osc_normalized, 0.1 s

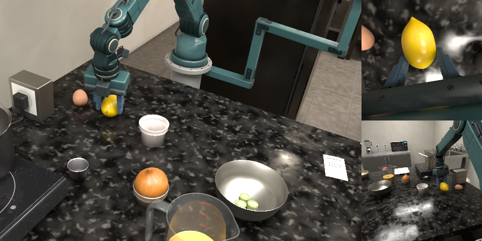R 488 -33 50, -20 -4 -98, -25 97 1, 50. Camera 1305 481 672, -78 -29 -56, -41 90 12

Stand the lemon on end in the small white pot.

[0.002, 0.032, 0.035, 0.044, -0.094, 0.035, 0.25]
